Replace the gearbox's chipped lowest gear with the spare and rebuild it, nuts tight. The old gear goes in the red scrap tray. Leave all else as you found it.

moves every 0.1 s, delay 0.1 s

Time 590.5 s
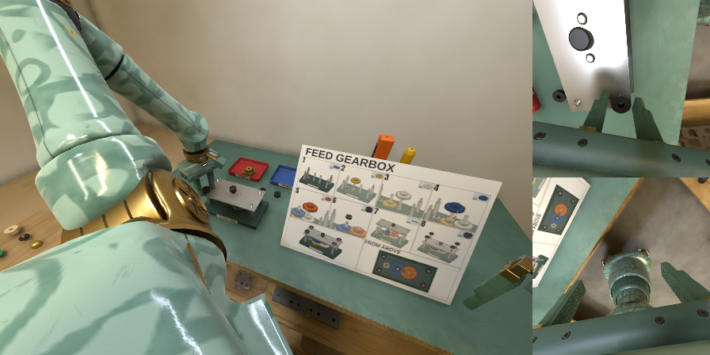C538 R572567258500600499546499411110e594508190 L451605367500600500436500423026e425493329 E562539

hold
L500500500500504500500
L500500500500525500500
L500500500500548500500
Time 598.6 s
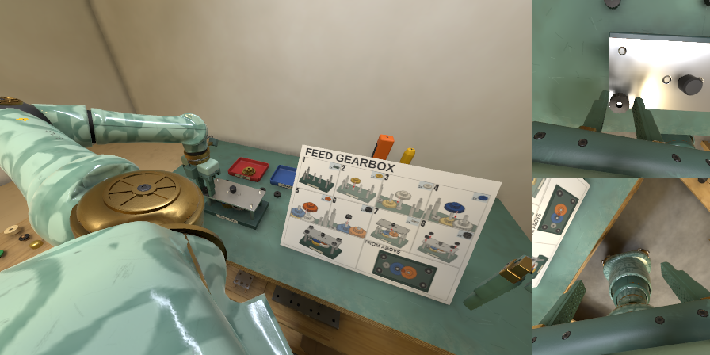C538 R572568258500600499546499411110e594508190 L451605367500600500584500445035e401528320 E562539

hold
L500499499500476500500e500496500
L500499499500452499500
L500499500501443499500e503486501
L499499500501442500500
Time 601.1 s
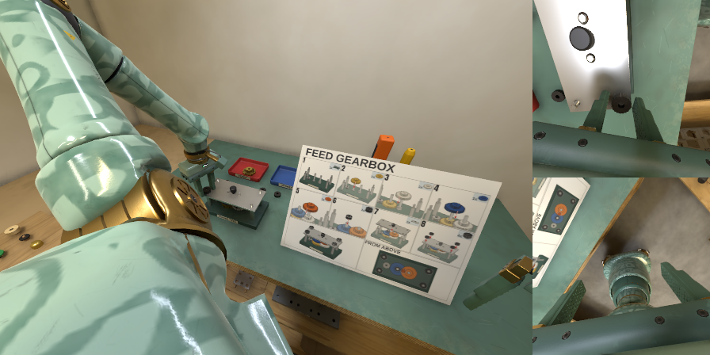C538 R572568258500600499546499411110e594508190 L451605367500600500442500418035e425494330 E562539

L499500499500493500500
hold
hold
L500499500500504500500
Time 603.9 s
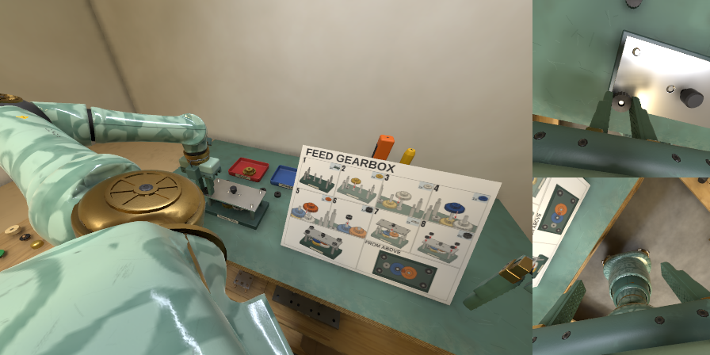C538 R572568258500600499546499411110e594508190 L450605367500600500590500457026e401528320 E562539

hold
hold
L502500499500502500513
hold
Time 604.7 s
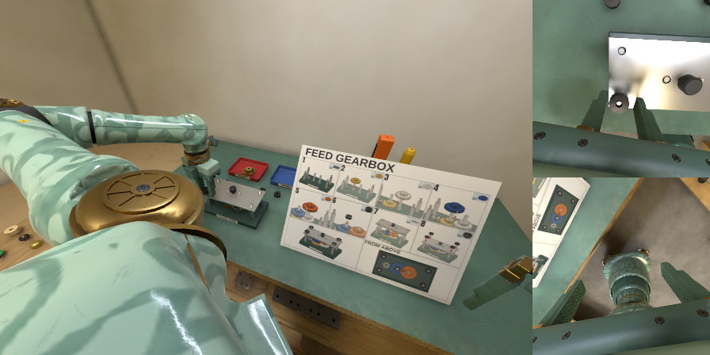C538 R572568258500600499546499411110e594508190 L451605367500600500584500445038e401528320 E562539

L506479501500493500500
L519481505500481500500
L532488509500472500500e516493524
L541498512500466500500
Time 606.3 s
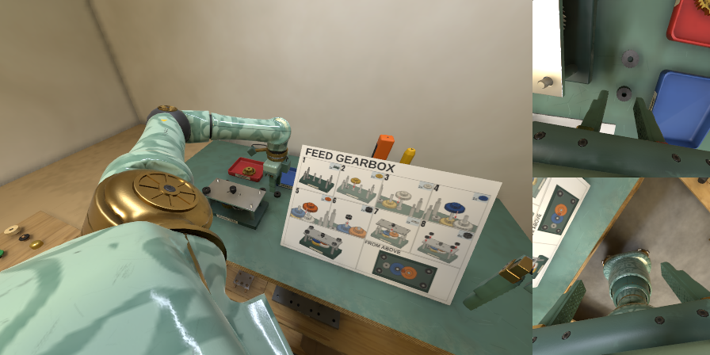C538 R572568258500600499546499411110e594508190 L509616382500600499539501592038e444544355 E562539

hold
hold
hold
hold
L499507500
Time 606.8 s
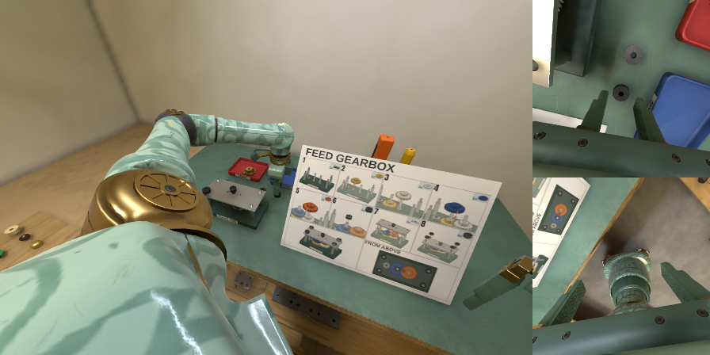C538 R572568258500600499546499411110e594508190 L511618383500600500532500595038e446545356 E562539

L499515500
L500518500
L500515499
L500508499
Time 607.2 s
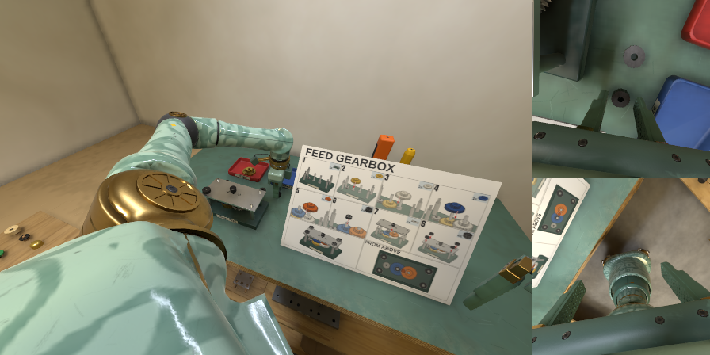C538 R572568258500600499546499411110e594508190 L510623383500600500532500595038e447547356 E562539

L500502499
hold
L499500500500500500462
hold
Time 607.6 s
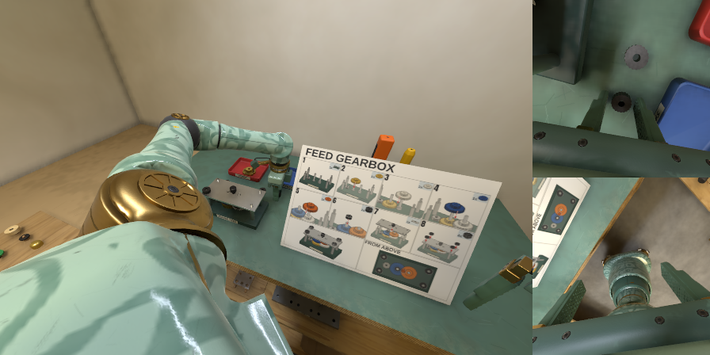C538 R572568258500600499546499411110e594508190 L511626383500600500532500595038e447548356 E562539

hold
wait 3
L500495499
L500490499500497500500
L499484499500480500500
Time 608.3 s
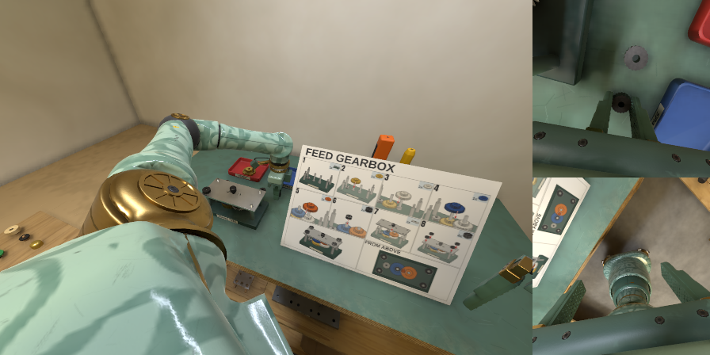C538 R572568258500600499546499411110e594508190 L510625383500600500532500595025e447547356 E562539

L498479498500462500500
L496476496500454499500
L494476493500451499500
L492477491500449500500
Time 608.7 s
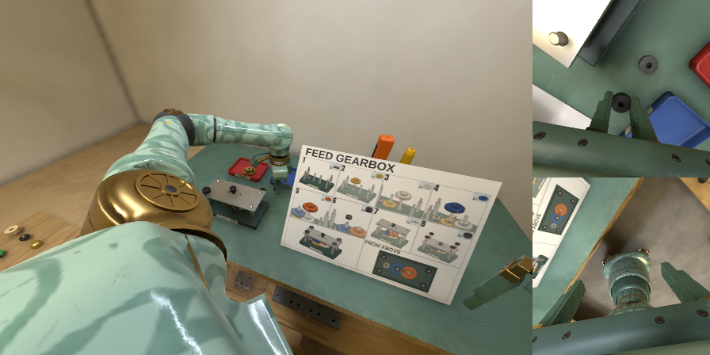C538 R572568258500600499546499411110e594508190 L510617382500600500485500599025e444544355 E562539

L490479490500449500500
L489480489500449500500
L488481488500449500500
L487483486500449500500
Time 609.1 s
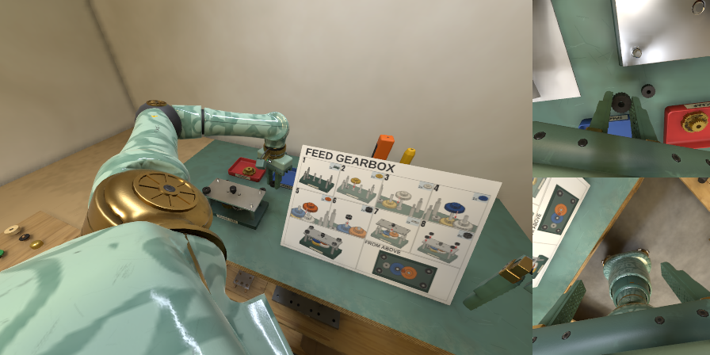C538 R572568258500600499546499411110e594508190 L505608378500600500421500561025e438539353 E562539

L486484486500449499500e483490492
L485485485499449499500e482491491
L485488485499450499500
L486495485500451500500
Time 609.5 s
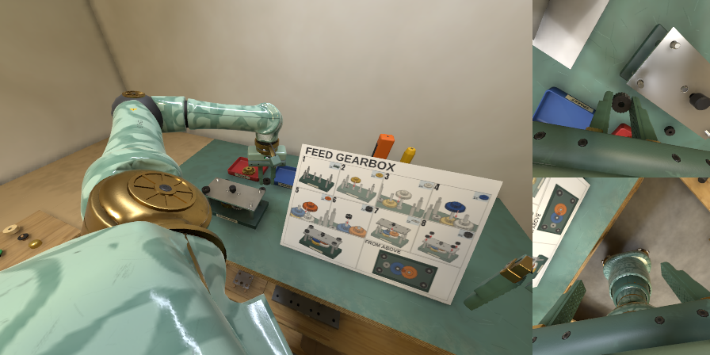C538 R572567258500600499546499411110e594508190 L499600372500600500401500489025e431534350 E562539

L488503487500455500500
L494503493500472500500
L498501498500490500500
hold
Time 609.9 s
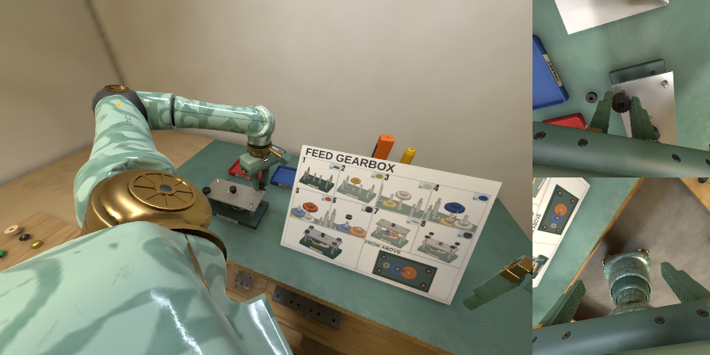C538 R572568258500600499546499411110e594508190 L495600367500600500425500434025e427530347 E562539

hold
L499501498
L498503497
L498503498
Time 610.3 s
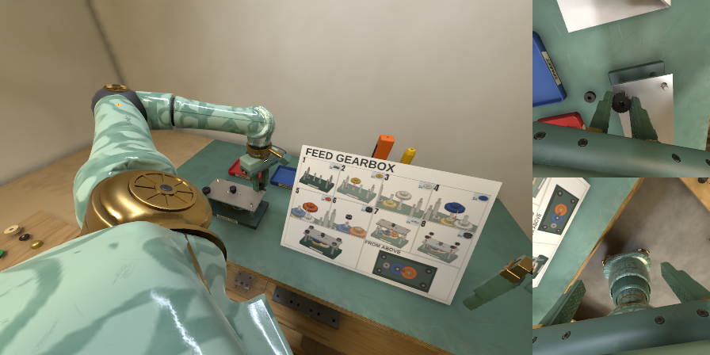C538 R572568258500600499546499411110e594508190 L495601366500600500425500433025e426530347 E562539

L499503499
L500506500
L500509500
L500507500
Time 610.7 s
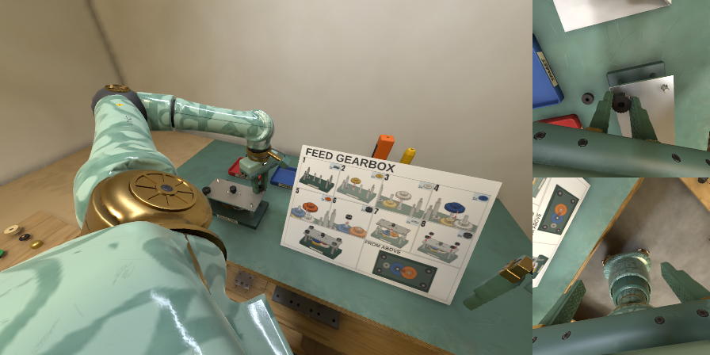C538 R572568258500600499546499411110e594508190 L494603366500600501425500433025e426530347 E562539

L500505498
hold
hold
hold
L499502498499525500500
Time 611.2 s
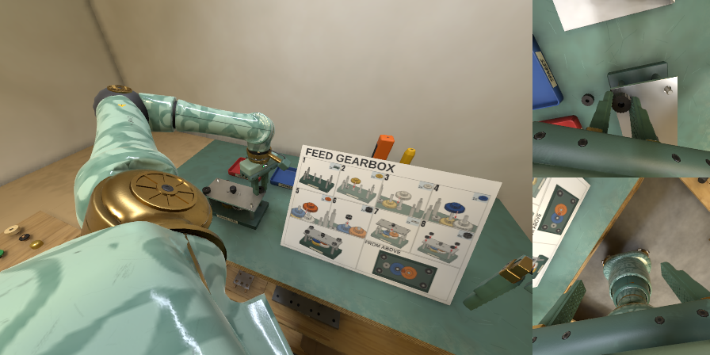C538 R572568258500600499546499411110e594508190 L494605367500600501426500433025e427531347 E562539

L499502498499550501500e499504500
L499502498499559501500
L499502498499560501500
L498502498499561501500
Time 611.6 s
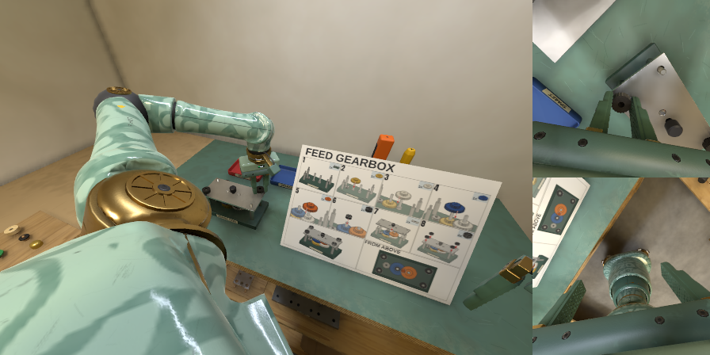C538 R572568258500600499546499411110e594508190 L494604367500600501401500485025e427531347 E562539

L498502498500561501500
L498502498500560501500e499506500
L498502498500560502500
L498502498500561502500
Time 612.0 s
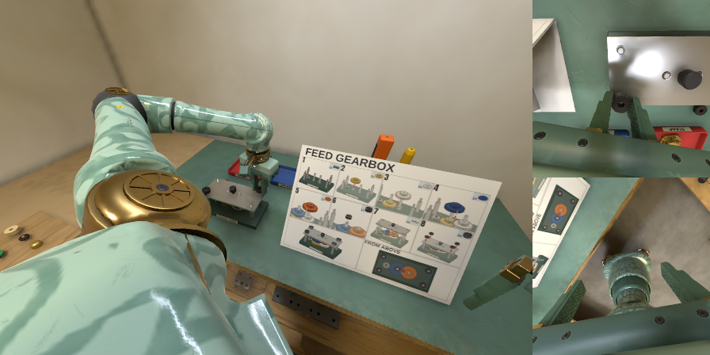C538 R572568258500600499546499411110e594508190 L494605367501600501427500568025e426532347 E562539

L498502498500561502500
L498502498499561502500
L498502498500561502500
L498502498500560501500
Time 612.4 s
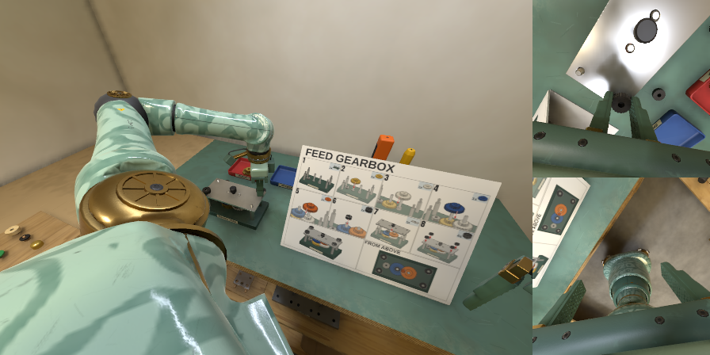C538 R572568258500600499546499411110e594508190 L494605367500600500519500598025e426533347 E562539

L499502499500560501500
L499502499500561501500e499505500
L499502499500561501500
L499502498500561501500
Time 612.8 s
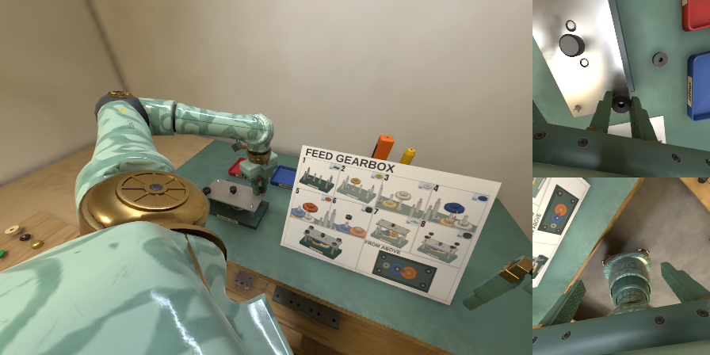C538 R572568258500600499546499411110e594508190 L494605367501600500589499546025e426534347 E562539

L499502498500561501500
L499502498500560501500
L499502498500560501500
L499502498500561501500e502504501
